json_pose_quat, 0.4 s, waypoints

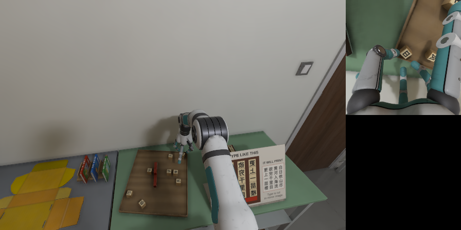R 733 -48 68, 0 0 -100, 72 70 0, 39, tips 0 -27 146, 111 -36 131, 16 22 146, -17 23 146, -110 -35 132. Base. Camera 30 169 876, 80 -16 -58, -20 -98 0
{"arm": {"position": [0.733, -0.048, 0.068], "rotation": [0.001, 0.389, 0.921, 0.001], "gripper": 0.039, "thumb": [0.000, -0.027, 0.146], "index": [0.111, -0.036, 0.131], "middle": [0.016, 0.022, 0.146], "ring": [-0.017, 0.023, 0.146], "little": [-0.110, -0.035, 0.132]}, "base": [0.000, 0.000, 0.000]}

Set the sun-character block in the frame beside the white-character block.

{"arm": {"position": [0.733, -0.048, 0.060], "rotation": [0.002, 0.390, 0.921, 0.002], "index": [0.113, -0.037, 0.129], "ring": [-0.016, 0.022, 0.146], "little": [-0.113, -0.036, 0.129]}}
